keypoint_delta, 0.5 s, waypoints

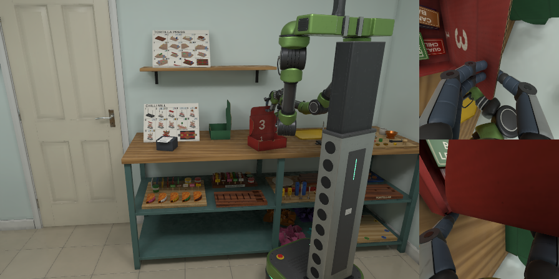R 429 554 2063, -72 58 -38, -60 -79 -8, 107, tips 0 -63 146, 12 61 147, -12 61 147. L 411 401 2030, -25 76 61, -28 -66 70, 5, tips 0 11 145, 12 -11 146, -12 -12 146. Base. Camera 1542, 0 30 95, 100 1 0

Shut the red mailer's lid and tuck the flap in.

R500501498502503503498495500t500500500i500500500m500500500 L506508486497487510493483519t500472483i500525488m500524487 B500500500
